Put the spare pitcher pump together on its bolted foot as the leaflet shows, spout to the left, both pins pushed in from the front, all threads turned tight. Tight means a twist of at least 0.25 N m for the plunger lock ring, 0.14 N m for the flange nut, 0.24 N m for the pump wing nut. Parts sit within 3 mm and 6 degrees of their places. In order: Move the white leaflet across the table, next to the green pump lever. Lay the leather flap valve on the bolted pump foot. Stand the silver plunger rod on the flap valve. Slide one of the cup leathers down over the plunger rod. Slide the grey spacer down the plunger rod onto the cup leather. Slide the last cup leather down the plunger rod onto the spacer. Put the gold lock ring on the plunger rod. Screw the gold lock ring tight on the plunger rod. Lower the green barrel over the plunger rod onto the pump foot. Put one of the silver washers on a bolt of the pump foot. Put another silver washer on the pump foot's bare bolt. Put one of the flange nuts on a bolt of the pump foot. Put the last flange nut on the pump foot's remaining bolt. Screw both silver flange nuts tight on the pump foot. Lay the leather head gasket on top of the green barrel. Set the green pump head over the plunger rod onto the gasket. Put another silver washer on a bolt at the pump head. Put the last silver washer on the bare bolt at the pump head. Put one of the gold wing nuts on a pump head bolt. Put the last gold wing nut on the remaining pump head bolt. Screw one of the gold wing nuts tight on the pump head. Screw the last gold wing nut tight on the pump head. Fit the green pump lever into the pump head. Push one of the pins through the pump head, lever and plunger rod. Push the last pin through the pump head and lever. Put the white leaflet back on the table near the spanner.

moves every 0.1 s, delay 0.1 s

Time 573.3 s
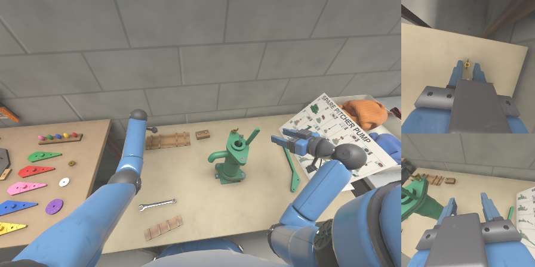C551 R580630354455550574585499553060e567653265 L409685377463593496488500599027e440629300

L496513499500499501500
L496517499500498501500
L496517499
L497514499
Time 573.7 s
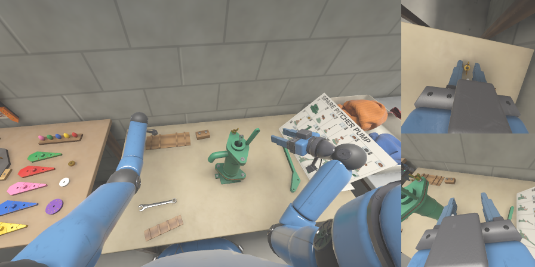C551 R580630354455550574585499553060e567653265 L408691377462592495487500599027e439629300

L498510499
L499505500
hold
hold
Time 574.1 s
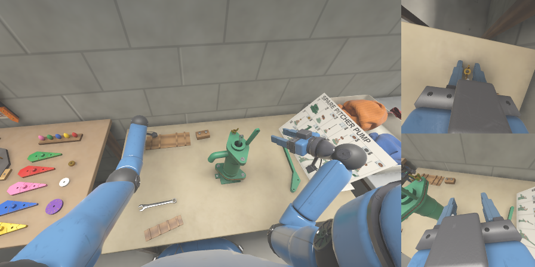C551 R580630354455550574585499553060e567653265 L407695376462592495487500599027e439628301

L500500500500500500495
hold
hold
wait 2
L500499499500500500495
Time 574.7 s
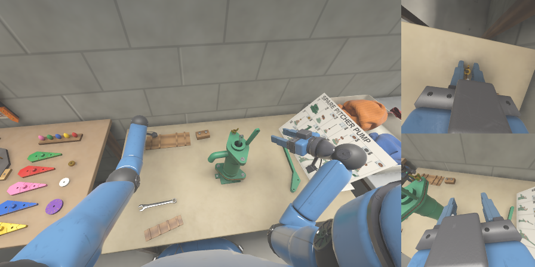C551 R580630354455550574585499553060e567653265 L407695376462592495487500599022e439628301

hold
L500500500500500500495
hold
hold
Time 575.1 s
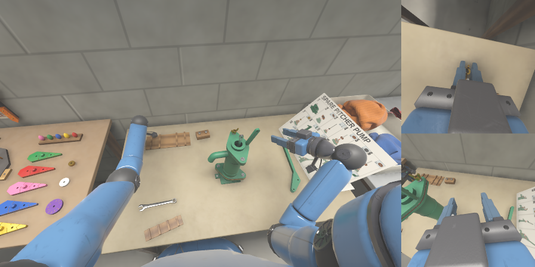C551 R580630354455550574585499553060e567653265 L407695376462592495487500599015e439628301

hold
L500500500500500499495
hold
L500500500500500500500
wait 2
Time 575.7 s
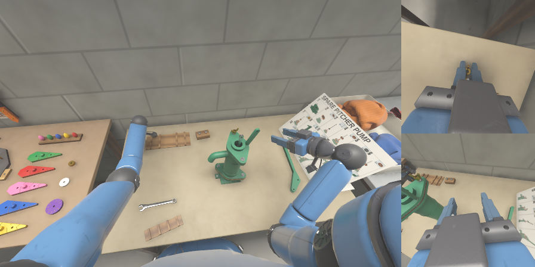C551 R580630354455550574585499553060e567653265 L407695376463593495487500599015e439628301

L500498500
L500495500
L500490500
L500487500
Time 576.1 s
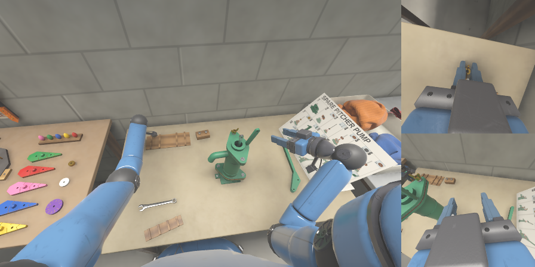C551 R580630354455550574585499553060e567653265 L407694376463593495487500599015e439628301

L500488499
L500491499
L500495500
hold
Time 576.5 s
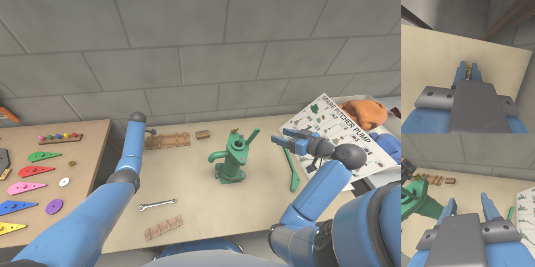C551 R580630354455550574585499553060e567653265 L407689376463593495487500599015e439629300

hold
hold
R500499500 L500498500
R500495500e500496500 L500495500e500496500
R500490499e500490500 L500491500e500491500
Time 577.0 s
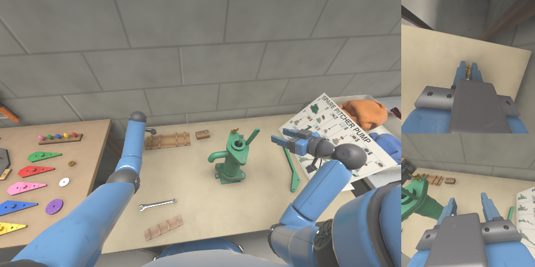C551 R580630354455550574585500553060e568653265 L407689376463593495487500599015e439628300

R500486499e499485499 L500486499e500486500
R500482500e500482499 L500481499e500482499
R500478500e501479501 L500477500e500480500
R500474499e503479503 L500474500e500480500
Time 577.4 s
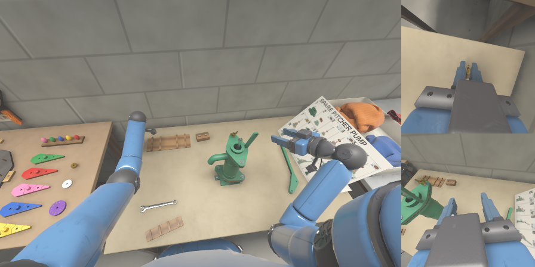C551 R580630354455550574585499553060e568653265 L407689376463593495487500599015e439629300

R500476500e502480502 L500477500e500481500
R500480500e500480500 L500481500e500481500
R500481500e500480499 L500481500e500480500
R500480500e500480500 L500479500e500480500
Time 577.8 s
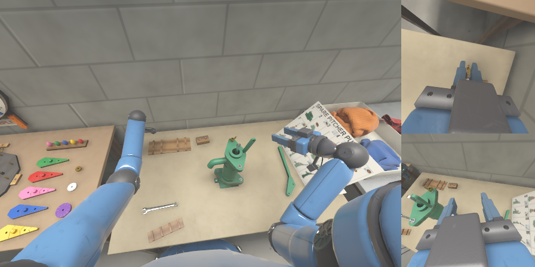C551 R580629354455550574585499553060e568652266 L407687376463593495487500599015e439628300

R500479500e500480500 L500479500e500481500
R500480499e500480500 L500480500e500481500
R500482499e499481499 L500481500e500481500
R500482500e499481499 L500482499e500481500
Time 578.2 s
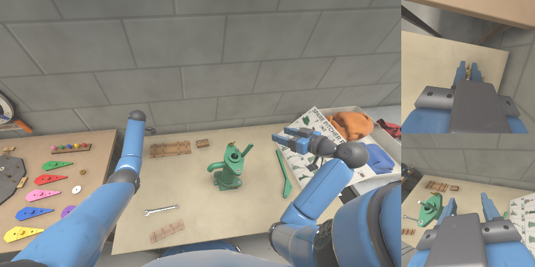C551 R580628354455550574585499553060e568653266 L407687377463593495487500599015e439629300

R500480500e500480500 L500480499e500481500
R500480500e500480500 L500480500e500480500
R500480500e500480500 L500480500e500480500
R500479500e500480500 L500479500e500480500
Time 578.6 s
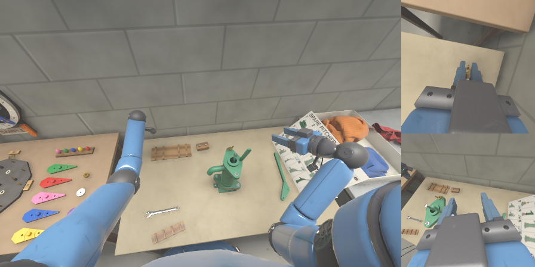C551 R580629354455550574585499553060e568652266 L407687376463593495487500599015e439628300

R500479499e500480500 L500479500e500480500
R500480499e500480500 L500480500e500480500
R500481500e500480500 L500481500e500480500
R500480500e500480500 L500480500e500480500
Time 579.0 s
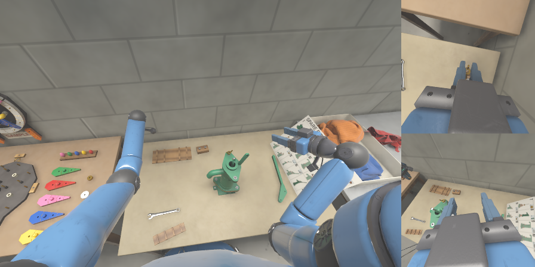C551 R580629354455550574585499553060e568652266 L407687376463593495487500599015e439628300

R500480500e500480500 L500480500e500480500
R500480500e500480500 L500480499e500481500
R500481500e500480499 L500480499e500481499
R500481499e499480499 L500481500e500480500
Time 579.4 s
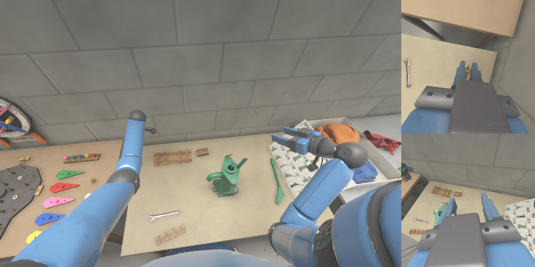C551 R580629354455550574585499553060e568653266 L407687376463593495487500599015e439629300

R500484499e498481497 L500484500e500480501
R500489500e497485497 L500489500e500483500
R500494500e498491498 L500494500e500491500
hold
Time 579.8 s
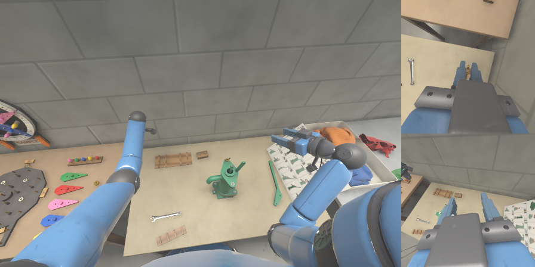C551 R580630354455550574585500553060e567653265 L407689377463593495487500599015e439629300

hold
hold
B498497500
B494491500
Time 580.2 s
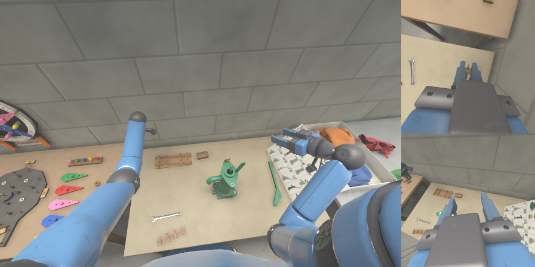C551 R580631354455550574585500553060e567653264 L407689376463593495487500599015e439629300

B489485500
B485479500
B481473500
B478468501
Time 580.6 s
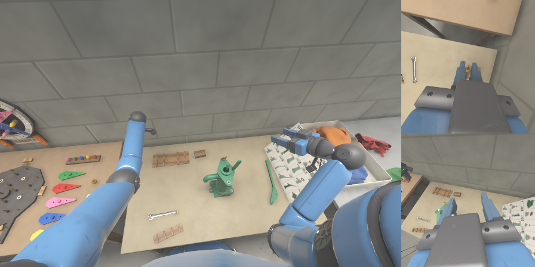C551 R581630354455550574585499553060e570653263 L408689376463593495487500599015e442629299

B476465501
B474463500
B473462500
B473461500
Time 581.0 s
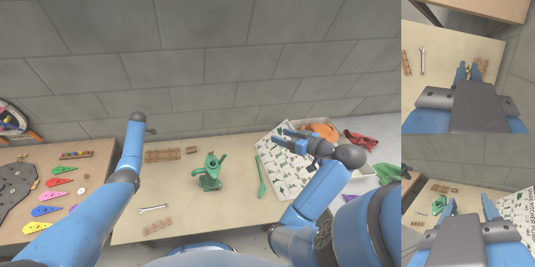C551 R580630354455550574585499553060e570653263 L407689376463593495487500599015e441629299

B474462500
B475464500
B478468500
B481472500
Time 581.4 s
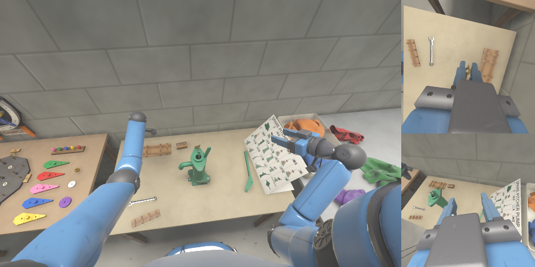C551 R580630354455550574585500553060e568653264 L407689377463593495487500599015e440629300

B484477501
B487482501
B492489500
B497495500
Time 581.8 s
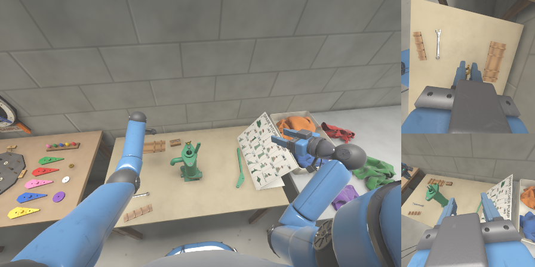C551 R580630354454550574585500553060e567653265 L407689377463593495487500599015e438629300

hold
hold
hold
hold
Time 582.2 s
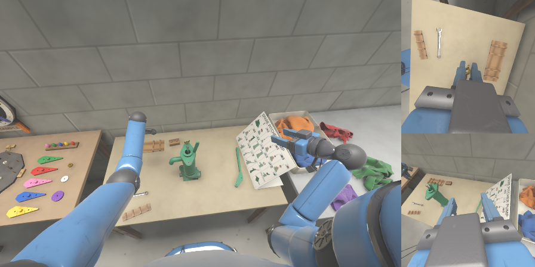C551 R580630354455550574585499553060e567653264 L407689376463593495487500599015e439629300

hold
L510498497499503500500
L520498496498508501500
L534498493497514501500
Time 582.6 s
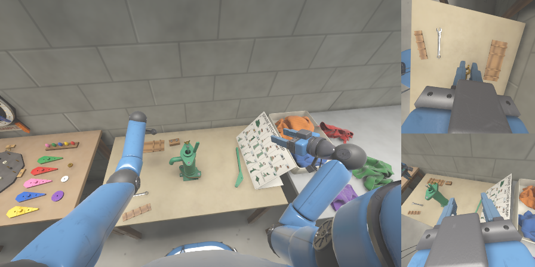C551 R580630354455550574585499553060e567653265 L409689376463593495488501599015e439629300

L548497489496519501500
L556495485496522502500
L558494484496523501500
L559495483498523500500
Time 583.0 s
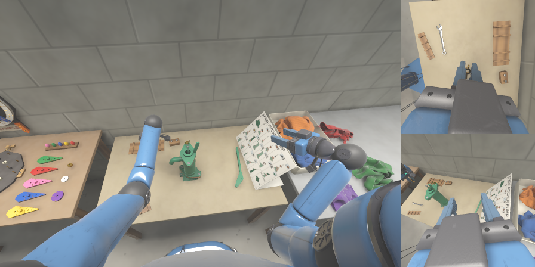C551 R580630354455550574585499553060e568653264 L432687371460592502521507598015e452639288

L559494483500523499500
L558492484500523499500
L558489485501522498500
L557488485502521497500
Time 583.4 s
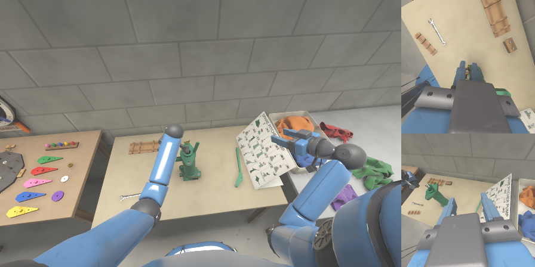C551 R580630354455550574585499553060e567653265 L455684365463592514550507586015e457644280

L554488484502520496500
L546492484501517497500
L536497486501514498500
L522503491501510498500
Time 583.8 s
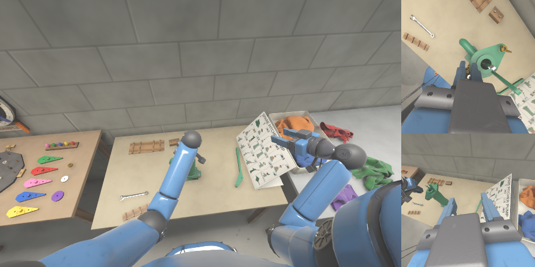C551 R580630354455550574585499553060e567653265 L480679357474593528575502566015e463647270

L510507497
L503506500500502499500
hold
hold
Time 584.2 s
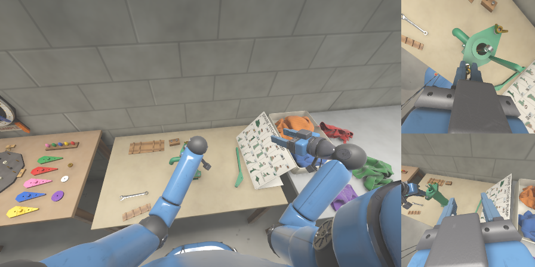C551 R580630354455550574585499553060e567653265 L485682355478593530580500560015e463648269

hold
hold
hold
hold
hold
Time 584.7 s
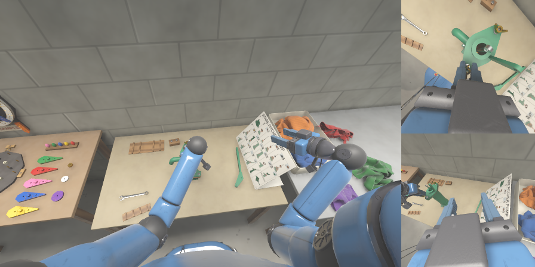C551 R580630354455550574585499553060e567653265 L485682355478593530580500560015e463648269

hold
hold
L500499500
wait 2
L499500500
hold
L500501500
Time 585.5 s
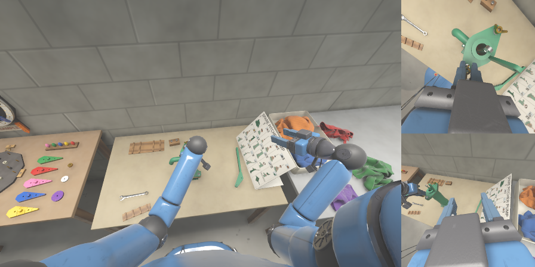C551 R580630354455550574585499553060e567653265 L485681355478593530580500560015e463648269

L500503501
L499506501
L498507501
L498507501
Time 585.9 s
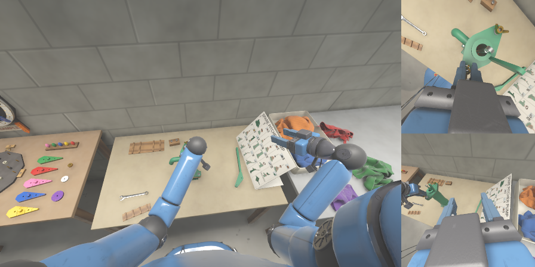C551 R580630354455550574585499553060e567653265 L484684356478593530580500560015e463648269

L499506501
L500504500
L500503500
L500503500
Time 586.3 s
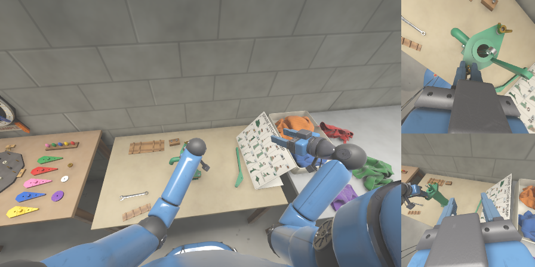C551 R580630354455550574585499553060e567653265 L484686356478593530580500560015e463648268

L500503500
hold
hold
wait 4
L500500500500504500500
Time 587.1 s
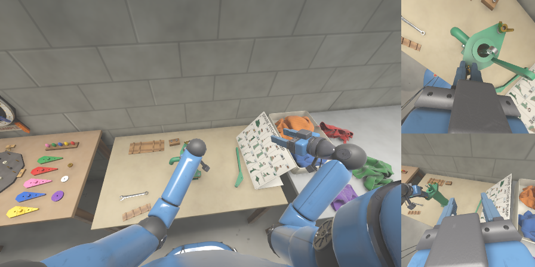C551 R580630354455550574585499553060e567653265 L484687356478593530580500560015e462648268

L500500500500510500500
L501500501500517500500
L501500501500524500500
L502500501500528500500
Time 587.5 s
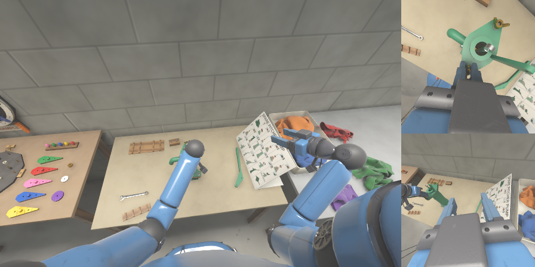C551 R580630354455550574585500553060e567653265 L484687356482593533588500547015e461649266

L502500500500529500500
L502500500500530500500
L502500500500530501500
L501500499500529501500
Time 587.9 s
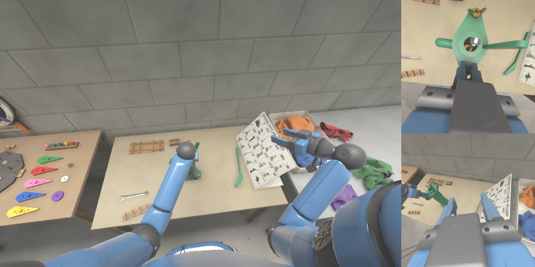C551 R580630354455550574585500553060e567653265 L486687357501593537600500498015e456651262

L501500499500526500500
L500500499500519500500
L500500499500513501500
hold
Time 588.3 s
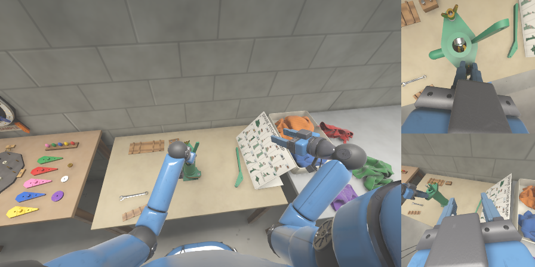C551 R580630354455550574585500553060e567653265 L487687356514593535593500464015e455651262

L499500500500502500500
hold
hold
L498500500500499500510
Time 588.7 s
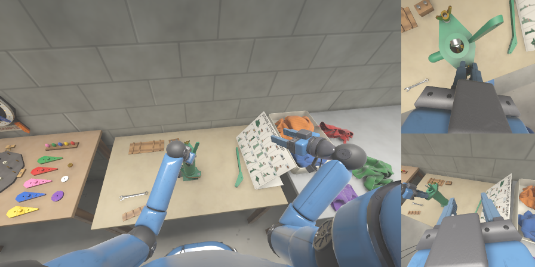C551 R580630354455550574585500553060e567653265 L487687356515593535592500460015e454651262

L498500500500499500509
hold
hold
hold
hold
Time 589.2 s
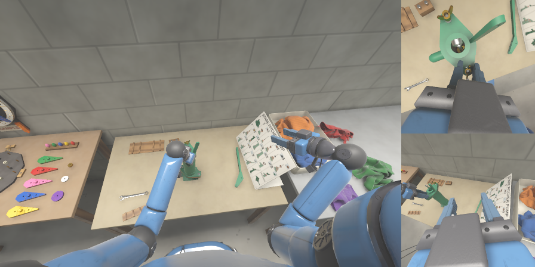C551 R580630354455550574585499553060e567653265 L486687356515593535592500461024e455651262

hold
hold
hold
hold
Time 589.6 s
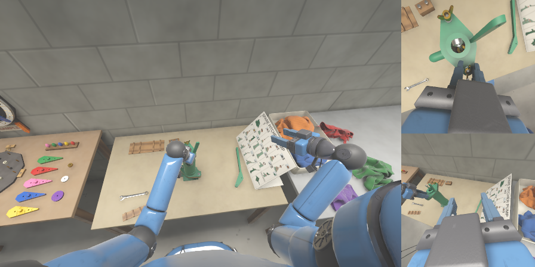C551 R580630354455550574585499553060e567653265 L486687356515593535592500461024e455652262

L499492497
L497484494
L496479492499497500500
L495476493498493500500
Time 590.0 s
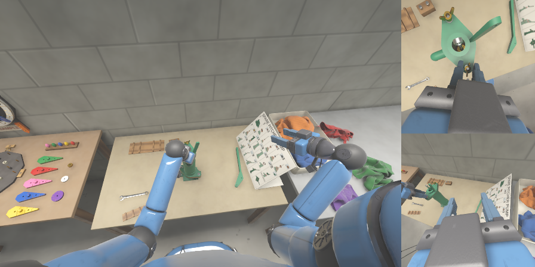C551 R580630354455550574585499553060e567653265 L486683355515593535592500461024e455652261

L494477499495485499500
L494482505493476498500
L494487510493471497500
L495490512494470497505
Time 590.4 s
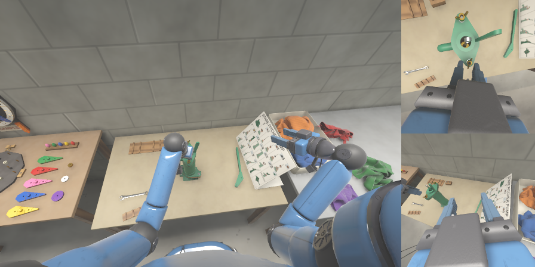C551 R580630354455550574585499553060e567653265 L483673355508595531599495489024e457649269

L497492515495469497500
L499494516496469496510
L500495517498470496500
L499495519498470496504
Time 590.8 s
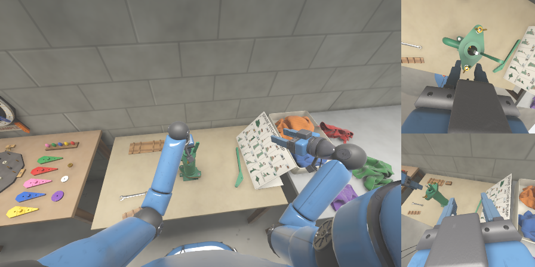C551 R580630354455550574585499553060e567653265 L482670362500597525593491537034e460644278

L500496520498469495500
L499496520498469495505
L498496520499470495500
L497495520499470495503
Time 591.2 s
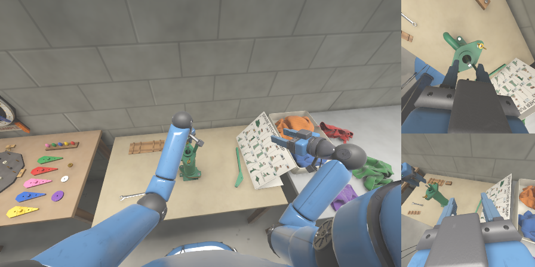C551 R580630354455550574585499553060e567653265 L482669371496598521565487575043e462638288

L497496519498469495500
L497498519497469495500
L498503518497470494500
L500508516496470494500
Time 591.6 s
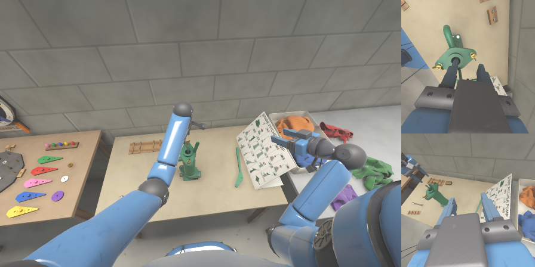C551 R580630354455550574585499553060e567653265 L480668378494599515527487595046e463632295

L502515512495471495500
L503519509494473496500
L503520505495477496500
L502518502496482497500
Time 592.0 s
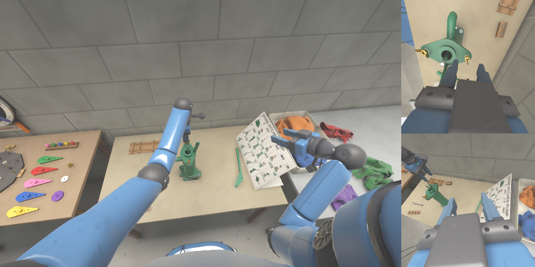C551 R580630354455550574585499553060e567653264 L481675385498600504478496597046e463621305

L502515500497488498500
L501509500499494499500
L500505499
hold
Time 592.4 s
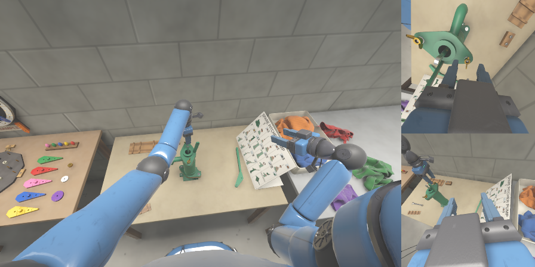C551 R580630354455550574585499553060e567653265 L482681385500600500463500593046e463619307

L500499500500500500500
L500499500
hold
hold
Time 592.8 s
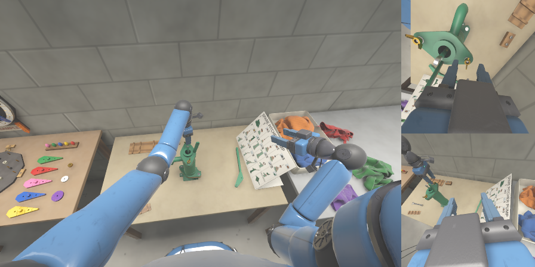C551 R580630354455550574585499553060e567653265 L482681385500600500463500593046e463619307

L500504499
L500508499500501500495
L500510499
L500509499500501500500
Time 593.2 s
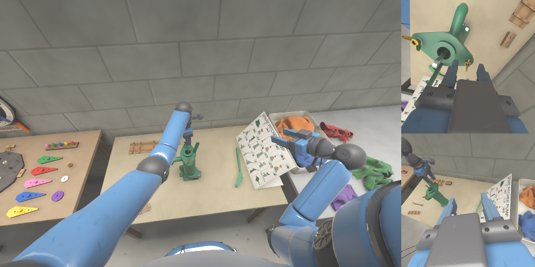C551 R580630354455550574585499553060e567653265 L482684385500600500464500593046e463619307

L500505499
L500501500500500500495
L500500500500500500495
L500499500500502499495
